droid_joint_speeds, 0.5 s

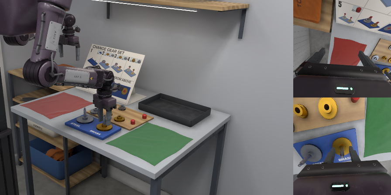R joints -24 0 3 101 -6 -77 18, 314 -235 52, 0 0 -100, -25 -97 0, 44. L joints 31 -3 8 70 -34 -102 28, 591 212 230, 0 0 -100, 0 -100 0, 110. Torso joints 945. Base. Camera -752 -1012 674, 83 44 -36, 48 -87 5

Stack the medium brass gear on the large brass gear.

[0.31, -0.03, 0.03, 0.02, -0.01, -0.33, -0.03, 0.60, 0.01, 0.00, 0.00, -0.01, 0.00, 0.01, 0.00, 0.00, 0.000, 0.000, 0.000, 0.000]
